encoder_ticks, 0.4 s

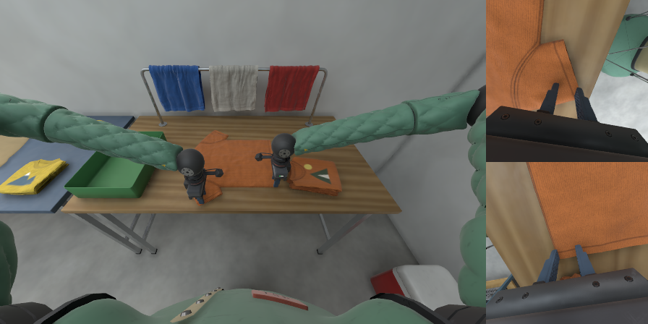R joints 98 44 -119 126 -101 67 -7, 582 -145 19, 0 0 -100, 100 1 0, 32. L joints 101 47 -125 137 -106 66 1, 499 168 20, 0 0 -100, -100 0 0, 32. Torso joints 645. Base. Head 0 46. Camera 143 0 604, 69 0 -73, 0 -100 0
3158,2550,689,3487,897,2815,1968,32,3193,2586,621,3602,837,2801,2058,32,645,0,0,2048,2048,2571

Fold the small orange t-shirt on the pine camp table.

3153,2548,688,3485,892,2812,1969,32,3187,2584,620,3598,831,2799,2060,32,645,0,0,2048,2048,2571
